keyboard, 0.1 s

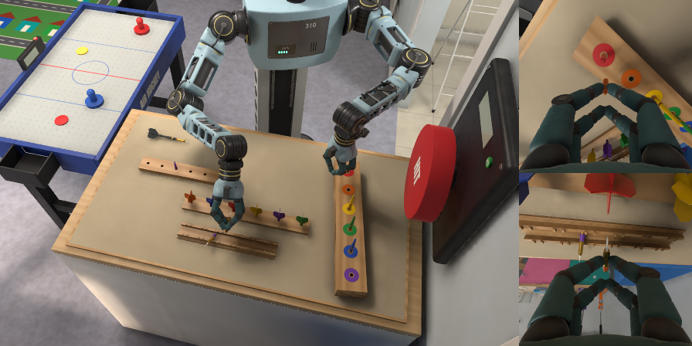R -94 1042 576, -7 79 -61, 99 0 -12, 3, tips 19 -8 131, 19 11 132, -19 6 130, -19 -6 130. L 237 1021 754, 1 100 0, 54 0 -84, 0, tips 19 8 130, 19 -8 131, -19 -6 130, -19 4 130. Base. Camera 1142, 0 81 58, 100 0 0

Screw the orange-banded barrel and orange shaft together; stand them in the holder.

R> r1 x3 L> x1
